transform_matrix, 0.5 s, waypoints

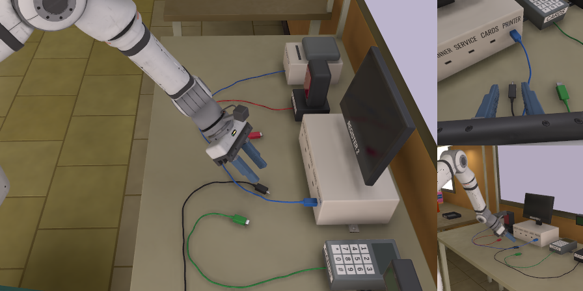R 662 322 60, 67 -23 -70, -32 -95 0, 36. Camera 656 -320 814, -9 68 -73, 99 13 0
matrix: 0.668 -0.318 0.673 0.662 -0.222 -0.948 -0.228 0.322 0.710 0.003 -0.704 0.060; gripper: 0.036

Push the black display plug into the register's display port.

matrix: 0.634 -0.434 0.640 0.658 -0.303 -0.901 -0.311 0.323 0.711 0.003 -0.703 0.046
